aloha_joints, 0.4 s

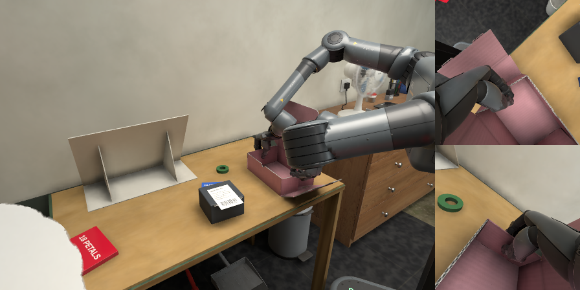R joints 101 42 -122 90 -116 63 -57, 590 -167 63, 7 -7 -100, 77 -64 10, 5, tips 15 34 122, 24 56 123, 6 56 123, -14 43 56. L joints 71 40 -92 130 50 -81 -109, 423 -29 87, 66 -40 -64, 44 -49 75, 0, tips 17 -40 123, 24 -51 124, 6 -49 123, -13 -46 118. Torso joints 615. Base. Camera 291 859 592, 41 -82 -41, -90 -43 -3
[1.239, 0.701, -1.614, 2.273, 0.878, -1.410, -1.903, 0.00, 0.017, -0.040, 0.123, 0.024, -0.051, 0.124, 0.006, -0.049, 0.123, -0.013, -0.046, 0.118, 1.769, 0.725, -2.133, 1.578, -2.031, 1.100, -1.002, 0.05, 0.015, 0.034, 0.122, 0.024, 0.056, 0.123, 0.006, 0.056, 0.123, -0.014, 0.043, 0.056, 0.615, 0.000, 0.000, 0.000]

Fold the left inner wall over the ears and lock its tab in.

[1.240, 0.694, -1.616, 2.264, 0.881, -1.411, -1.906, 0.00, 0.017, -0.042, 0.122, 0.024, -0.050, 0.124, 0.006, -0.050, 0.124, -0.013, -0.051, 0.121, 1.741, 0.706, -2.138, 1.553, -2.039, 1.085, -1.000, 0.00, 0.019, 0.053, 0.115, 0.023, 0.045, 0.119, 0.006, 0.046, 0.119, -0.014, 0.043, 0.056, 0.614, 0.000, 0.000, 0.000]
